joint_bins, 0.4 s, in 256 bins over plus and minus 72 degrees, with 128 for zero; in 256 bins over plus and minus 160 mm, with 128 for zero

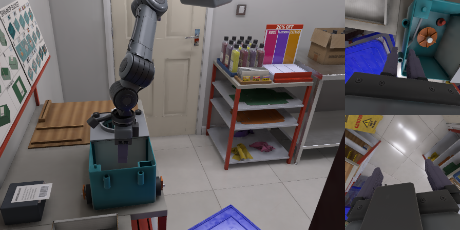R joints 101 49 -118 95 -70 6 135, 502 -328 388, 0 0 -100, 0 -100 0, 94. L joints -32 74 -103 27 54 27 -12, -103 830 231, 4 3 -100, 62 -78 0, 22. Torso joints 755. Base. Camera -586 1430 795, 41 -78 -48, -88 -48 4

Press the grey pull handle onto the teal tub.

128 128 128 128 128 128 128 255 128 128 128 127 128 128 128 1 128 128 128 128
